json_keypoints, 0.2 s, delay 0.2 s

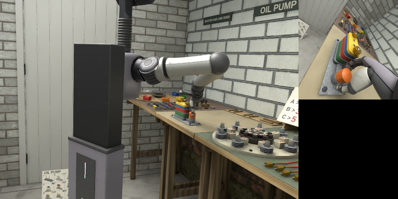R 427 -186 909, -2 0 -100, 86 51 -1, 46, tips 12 9 105, 20 68 105, 5 68 105, -8 34 55. Base. Camera -843 -845 1203, 79 60 -16, 61 -79 6
{"arm": {"points": [429.2, -185.9, 1028.9, 398.8, -202.5, 909.3, 455.8, -169.0, 908.5], "thumb": [12.4, 9.3, 104.8], "index": [20.1, 67.6, 104.9], "middle": [5.5, 68.4, 104.7], "ring": [-8.3, 33.7, 55.2]}, "base": [0.0, 0.0, 0.000]}

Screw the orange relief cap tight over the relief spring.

{"arm": {"points": [429.8, -187.1, 1030.9, 403.6, -207.2, 911.0, 455.9, -167.0, 910.9], "thumb": [12.3, 9.3, 104.8], "middle": [5.5, 68.5, 104.7], "ring": [-8.3, 33.7, 55.3]}, "base": [-0.1, 0.1, 0.000]}
